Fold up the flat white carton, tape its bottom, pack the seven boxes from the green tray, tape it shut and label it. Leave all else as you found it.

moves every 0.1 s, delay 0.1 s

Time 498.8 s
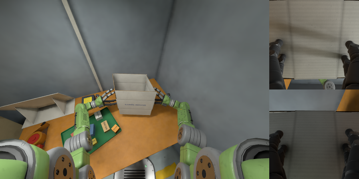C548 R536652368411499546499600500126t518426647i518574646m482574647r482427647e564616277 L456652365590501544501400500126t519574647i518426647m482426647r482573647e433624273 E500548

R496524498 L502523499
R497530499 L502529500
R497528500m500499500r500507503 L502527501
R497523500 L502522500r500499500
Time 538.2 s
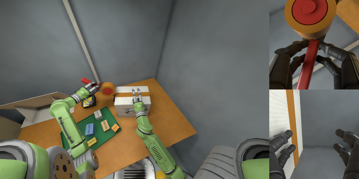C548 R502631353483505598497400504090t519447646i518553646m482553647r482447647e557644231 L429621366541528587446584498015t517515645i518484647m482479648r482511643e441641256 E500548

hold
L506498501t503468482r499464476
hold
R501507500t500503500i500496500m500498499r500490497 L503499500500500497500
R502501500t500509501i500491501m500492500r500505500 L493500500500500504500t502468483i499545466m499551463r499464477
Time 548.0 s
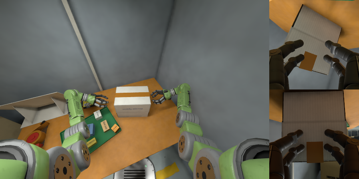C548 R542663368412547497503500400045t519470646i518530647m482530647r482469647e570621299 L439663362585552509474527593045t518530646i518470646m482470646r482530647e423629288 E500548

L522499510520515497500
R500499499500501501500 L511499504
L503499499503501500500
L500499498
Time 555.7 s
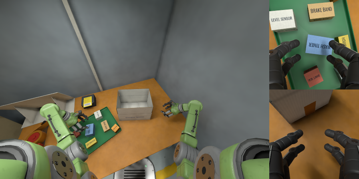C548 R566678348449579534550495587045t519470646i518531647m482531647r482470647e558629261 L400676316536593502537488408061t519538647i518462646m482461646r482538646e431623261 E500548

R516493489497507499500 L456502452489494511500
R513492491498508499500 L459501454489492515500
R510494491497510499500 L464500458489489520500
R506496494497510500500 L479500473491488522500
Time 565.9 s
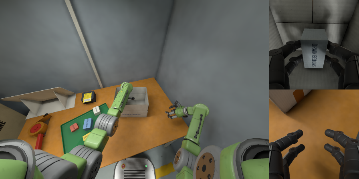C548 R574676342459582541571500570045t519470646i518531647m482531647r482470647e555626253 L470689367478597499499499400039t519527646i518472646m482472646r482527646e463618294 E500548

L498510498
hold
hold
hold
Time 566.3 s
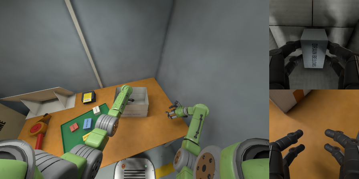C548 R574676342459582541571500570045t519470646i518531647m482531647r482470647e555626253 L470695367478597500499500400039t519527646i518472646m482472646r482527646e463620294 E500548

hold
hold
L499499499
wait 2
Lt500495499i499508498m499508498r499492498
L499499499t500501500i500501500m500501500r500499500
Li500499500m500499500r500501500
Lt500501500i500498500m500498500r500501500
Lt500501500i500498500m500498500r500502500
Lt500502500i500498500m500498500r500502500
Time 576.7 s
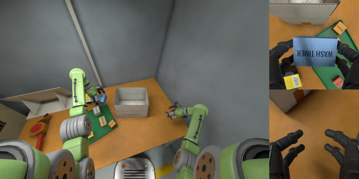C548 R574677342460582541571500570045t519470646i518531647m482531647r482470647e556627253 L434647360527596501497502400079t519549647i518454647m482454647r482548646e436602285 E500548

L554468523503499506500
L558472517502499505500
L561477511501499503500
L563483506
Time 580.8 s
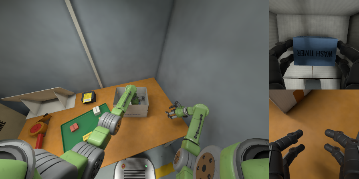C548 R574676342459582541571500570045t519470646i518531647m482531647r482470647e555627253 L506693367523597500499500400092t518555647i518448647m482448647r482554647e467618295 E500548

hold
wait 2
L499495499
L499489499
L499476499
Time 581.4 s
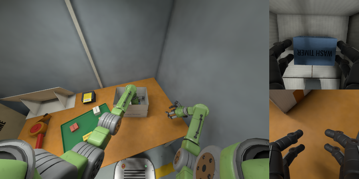C548 R574676342459582541571500570045t519470646i518531647m482531647r482470647e555627253 L506692367522597500499500400095t518556647i518445647m482445647r482555647e467617295 E500548

L499460499
L499448499
L499445499e500482501
L500444499e501481504
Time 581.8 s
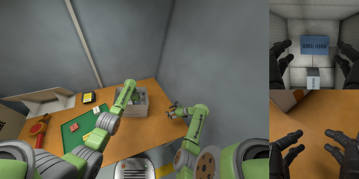C548 R574676342459582541571500570045t519470646i518531647m482531647r482470647e555627253 L506676367523597500499501400095t518556647i518444647m482445647r482555647e466613294 E500548

L500443500
L499445499
L499447499
L489452499499498501500
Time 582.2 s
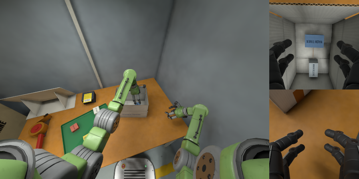C548 R574677342459582541571500570045t519470646i518531647m482531647r482470647e555627253 L506654367523597500499501400095t518556647i518444647m482445647r482555647e466606294 E500548

L471460498498496502500
L453473498498495502500
L440486498498497503500
L434496497499498503500
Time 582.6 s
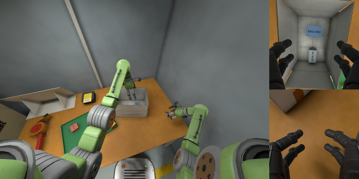C548 R574677342459582541571500570045t519470646i518531647m482531647r482470647e555627253 L492640367520598500504499400095t518556647i518444647m482445647r482555647e462596294 E500548

L433500497499499503500e475503495
L433504495499499503500e475506495
L434507493499498502500e476507493
Re500499501 L436511489500496502500e476509491
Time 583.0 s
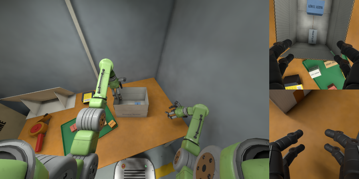C548 R574676342459582541571500570045t519470646i518531647m482531647r482470647e555627253 L465640366517599500506498400095t518556647i518444647m482445647r482555647e452596292 E500548

Re500498501 L437515485499495501500e477512489
L440519481499494501500
L443524477499492500500
L446528473498490499500
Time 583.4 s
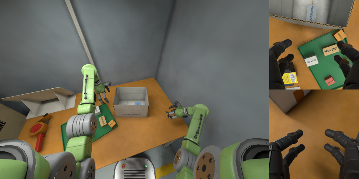C548 R574676342459582541571500570045t519470646i518531647m482531647r482470647e555626253 L439646360516599500514498401095t518556647i518444647m482445647r482555647e442601287 E500548

L449530471498490499500
L450531469498490499500
L451530469498489500500
L450528468498489501500
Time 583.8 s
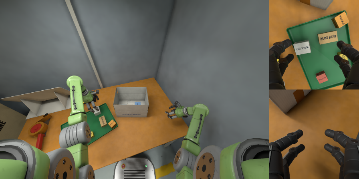C548 R574676342459582541571500570045t519470646i518531647m482531647r482470647e556626253 L420658350518598500526495404095t518556647i518444647m482445647r482555647e435608279 E500548

L449526468498490502500
L448524468498491503500
L447522469499491505500
L446520469499491506500
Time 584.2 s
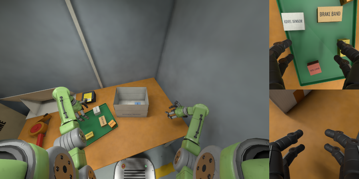C548 R574676343459582541571500570045t519470646i518531647m482531647r482470647e556626254 L399669337517599500540493409095t518556647i518444647m482445647r482555647e429614273 E500548

L446519468499491506500
L450517471499488508500
L457514475499482511500
L471509483499483510500
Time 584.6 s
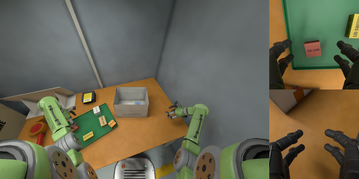C548 R574676343459582541571500570045t519470646i518531647m482531647r482470647e556626254 L374678324508600501557496418095t518556647i518444647m482445647r482555647e424618269 E500548

L487503491499490506500
hold
hold
hold
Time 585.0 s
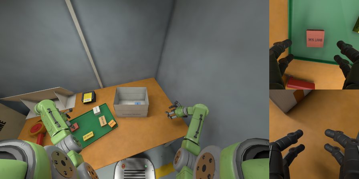C548 R574676343460582541571500570045t519470646i518531647m482531647r482470647e556626254 L368680320501600500567500426095t518556647i518444647m482445647r482555647e423620267 E500548

hold
L501499500
L502499500
hold
hold
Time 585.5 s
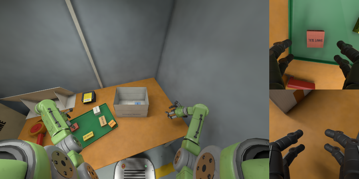C548 R574676343460582541571500570045t519470646i518531647m482531647r482470647e556626254 L368680321500600500567500426095t518556647i518444647m482445647r482555647e424620267 E500548

hold
L501510499t500492500i500504500m500504500r500495500
L501520499i500510500m500510500r500489500
L501526498i500511500m500511500r500489500
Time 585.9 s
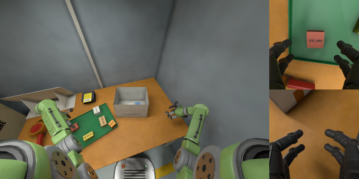C548 R574676343459582541571500570045t519470646i518531647m482531647r482470647e556626254 L368680321500600500567500426095t518556647i518444647m482445647r482555647e424621267 E500548

L500525499i500504500m500504500r500495500
L501525499t500495500i500504500m500504500r500497500
L501524499t500501500i500504500m500504500r500495500
L501522499i500501500m500501500r500498500
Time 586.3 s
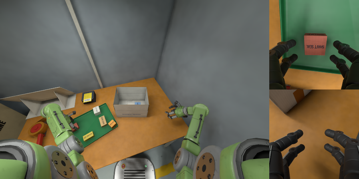C548 R574676343460582541571500570045t519470646i518531647m482531647r482470647e556626254 L369692321501600500567499426078t518547647i518454647m482454647r482546647e424625267 E500548

L500518499t500498500i500501500m500501500
L500510499t500496500i500506500m500506500r500495500
L500503499t500498500i500500499m500500499r500501500
Lt500498500i500504500m500504500r500497500
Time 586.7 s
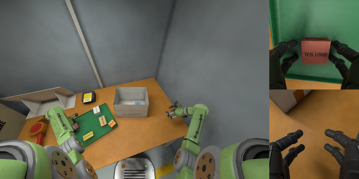C548 R574676343460582541571500570045t519470646i518531647m482531647r482470647e556626254 L369700321501600500567499426073t518545647i518457647m482457647r482542647e423627268 E500548

Lt500499500i500497500m500497500r500503500
Lt500498500i500503500m500503500r500497500
Lt500495500i500505500m500505500r500495500
Li500505500m500505500r500495500
Lt500495500i500505500m500505500r500495500
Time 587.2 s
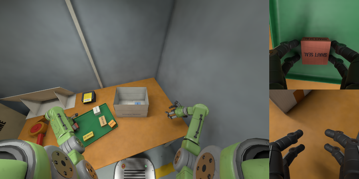C548 R574676343459582541571500570045t519470646i518531647m482531647r482470647e556626254 L369700321500600500567500426064t518541647i518461647m482461647r482539647e423627267 E500548

Lt500495500i500505500m500505500r500495500
Lt500495500i500505500m500505500r500495500
Lt500495500i500505500m500505500r500495500
Lt500495500i500505500m500500499r500500499
Lt500496499i500506499m500507499r500494499
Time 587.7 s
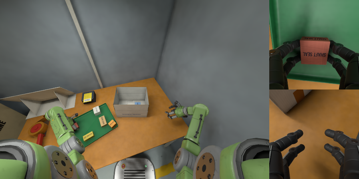C548 R574676343460582541571500570045t519470646i518531647m482531647r482470647e556626254 L369700321500600500567500426054t518536647i518466647m482465647r482535647e423627267 E500548

Lt500492498i500513497m500514497r500487497
Lt500488497i500519495m500520496r500481496
Li500518496m500518496
Li500517496
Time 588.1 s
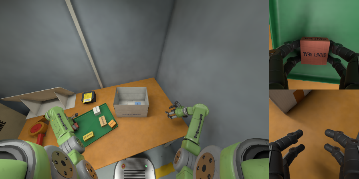C548 R574676343460582541571500570045t519470646i518531647m482531647r482470647e556626254 L369700321500600500567500426051t518534647i518468646m482467646r482533646e423627267 E500548

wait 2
L500495499
L500488499
L500471499
L504457501500501500500
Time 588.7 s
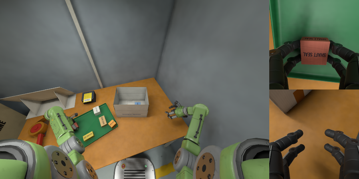C548 R574676343460582541571500570045t519470646i518531647m482531647r482470647e556626254 L369698320500600500567500426050t518534646i518468646m482467646r482533646e424626267 E500548

L520454511498505500500
L539461522496509500500
L552470530495510500500
L557476533495508499500
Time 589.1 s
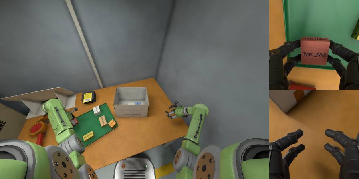C548 R574676343460582541571500570045t519470646i518531647m482531647r482470647e556626254 L376681325499600498562499421050t518534646i518468646m482467646r482533646e427621268 E500548

L557476533496508499500
L555473533497509500500
L553469533498511500500
L552465532500513500500
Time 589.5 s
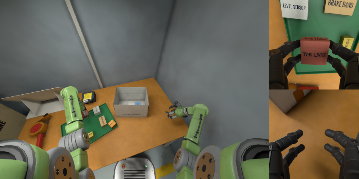C548 R574676343460582541571500570045t519470646i518531647m482531647r482470647e556626253 L399671338498600492552494415050t518534646i518468646m482467646r482533646e434614274 E500548

L550461531501515500500
L548460529501516500500
L549460528502516500500
L551462526502515500500
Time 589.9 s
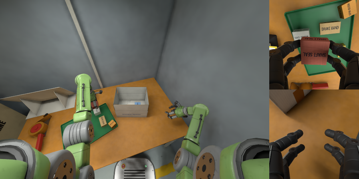C548 R574676343460582541571500570045t519470646i518531647m482531647r482470647e555626253 L420656351495600493533495406050t518534646i518468646m482467646r482533646e440605281 E500548

L554466523502513500500
L558471519502511499500
L562477515502509498500
L564481511502507497500
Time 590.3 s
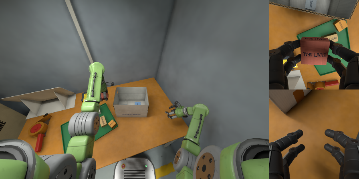C548 R574676342460582541571500570045t519470646i518531647m482531647r482470647e555626253 L442642361494600497514498401050t518534646i518468646m482467646r482533646e448596288 E500548

L565487508501504497500
L566491505501503497500
L567496504501504497500
L563502504502505496500
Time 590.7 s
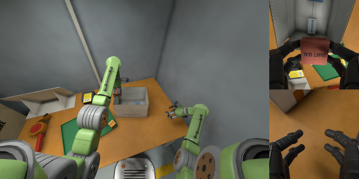C548 R574676342460582541571500570045t519470646i518531647m482531647r482470647e555626253 L466636365496600498508499400050t518534646i518468646m482467646r482533646e458590292 E500548

L544525502501505497500
L521547500501504498500
L505558499
L499556499
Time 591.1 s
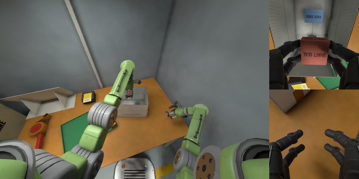C548 R574676342459582541571500570045t519470646i518531647m482531647r482470647e555626253 L489645366499600499500499400050t518534646i518468646m482467646r482533646e465593294 E500548

L497555499
L497555499
L497555499
L498555499
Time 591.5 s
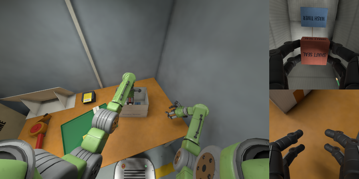C548 R574676342459582541571500570045t519470646i518531647m482531647r482470647e555626253 L490668366500600499500499400050t518534646i518468646m482467646r482533646e465605293 E500548

L497555499
L497553499
L497541499
L497529499
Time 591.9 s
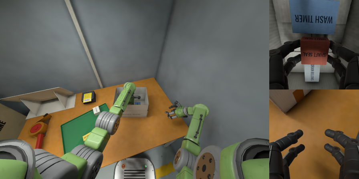C548 R574676342459582541571500570045t519470646i518531647m482531647r482470647e555626253 L490691366500600499500499400050t518534646i518468646m482467646r482533646e466613295 E500548

L497517499
L498509498
hold
hold
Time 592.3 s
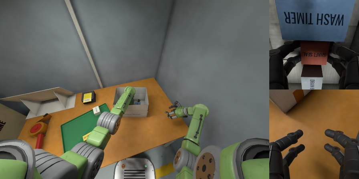C548 R574676342459582541571500570045t519470646i518531647m482531647r482470647e555626253 L490699366500600500500500400050t518534646i518468646m482467646r482533646e466616295 E500548

hold
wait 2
L499500499
L498500499
L498499499
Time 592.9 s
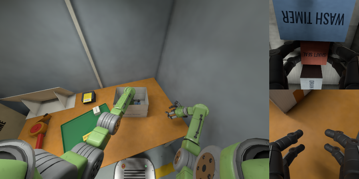C548 R574676342459582541571500570045t519470646i518531647m482531647r482470647e555626253 L489700366500600500500500400050t518534646i518468646m482467646r482533646e466616295 E500548

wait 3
Lt500494499i500508499m500509499r500491499
Lt500499500i500501500m500501500r500499500
Lt500501500i500499500m500499500r500501500
Lt500502500i500499500m500499500r500502500
Lt500502500i500498500m500498500r500502500
Lt500503500i500498500m500498500r500502500
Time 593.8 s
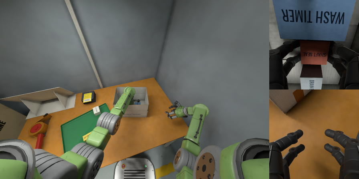C548 R574676342459582541571500570045t519470646i518531647m482531647r482470647e555626253 L489700366500600500500500400055t518536647i518466647m482465647r482536647e466616295 E500548

Lt500508500i500491500m500491500r500508500
Lt500513500i500486500m500487500r500513500
Lt500516500i500482500m500483500r500517500
Lt500517500i500481500m500482500r500518500
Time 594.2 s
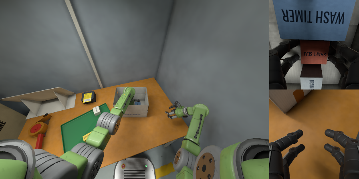C548 R574676342459582541571500570045t519470646i518531647m482531647r482470647e555626253 L489700366500600500500500400075t518546647i518456647m482456647r482545647e466616295 E500548

Li500486500m500486500r500514500
hold
hold
hold
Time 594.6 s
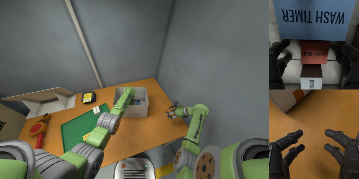C548 R574676342459582541571500570045t519470646i518531647m482531647r482470647e555626253 L489700366500600500500500400105t518560647i518440647m482440647r482560647e466616295 E500548

hold
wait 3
L499495499
L499489499
L499478499
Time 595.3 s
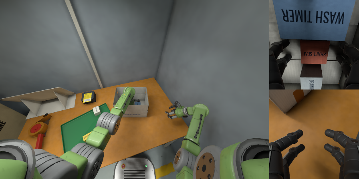C548 R574676342459582541571500570045t519470646i518531647m482531647r482470647e555626253 L489699366500600500500500400105t518561647i518439647m482439647r482561647e466616295 E500548

L499464498
L500454499
L500451499
L499451499
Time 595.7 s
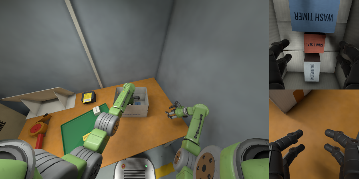C548 R574676342459582541571500570045t519470646i518531647m482531647r482470647e555626253 L489689366500600501500501400105t518561647i518439647m482439647r482561647e465612293 E500548

L499451499
L499451499e501482503
L499451499e501484504
Re500500501 L499450499e501480505
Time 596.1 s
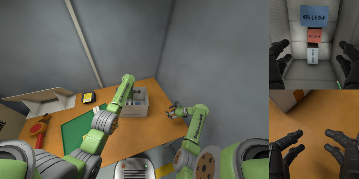C548 R574676342459582541571500570045t519470646i518531647m482531647r482470647e555626253 L489666366500600501500501400105t518561647i518439647m482439647r482561647e465604292 E500548

L499448499e502478508
L490451494500498500500
L474459485501494499500
L457472475501491499500e479499475
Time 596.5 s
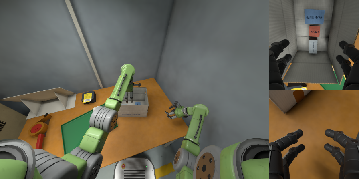C548 R574677342459582541571500570045t519470646i518531647m482531647r482470647e555627253 L488646366500600501501501400105t518561647i518439647m482439647r482561647e464597292 E500548

L445485469502490499500
L440498467502490500500
L439508467504491501500
L442521471506492501500
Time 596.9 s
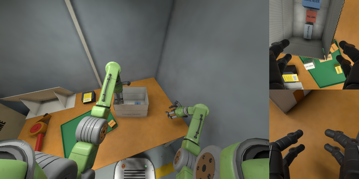C548 R574675342459582541571500570045t519470646i518531647m482531647r482470647e555627253 L468637355502600505514505401105t518561647i518439647m482439647r482561647e455599279 E500548

L448535475508494501500
L454546479509496501500
L460553481508498500500
L463555481504497497500
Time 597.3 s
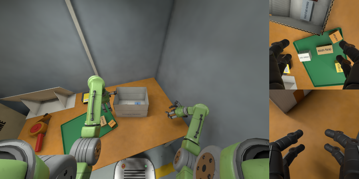C548 R574676343459582541571500570045t519470646i518531647m482531647r482470647e555627254 L446650346501599517522516404105t518561647i518439647m482439647r482561647e448616263 E500548

L464553478498495492500
L467548477493489488500
L471542477490482484500
L480528483491482486500
